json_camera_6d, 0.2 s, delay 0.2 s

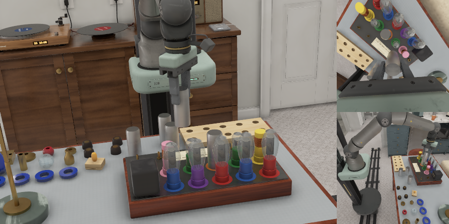R 32 -40 1175, 7 91 40, -52 37 -77, 42. Base. Camera 675, -7 -92 -39
{"arm": {"position": [0.032, -0.040, 1.175], "rotation": [0.852, 0.154, -0.500, -0.518, 0.373, -0.769], "gripper": 0.042}, "base": [0.000, 0.000, 0.000]}

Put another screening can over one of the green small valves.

{"arm": {"position": [0.052, -0.021, 1.148], "rotation": [0.853, 0.151, -0.500, -0.518, 0.370, -0.771], "gripper": 0.038}, "base": [0.000, 0.000, 0.000]}
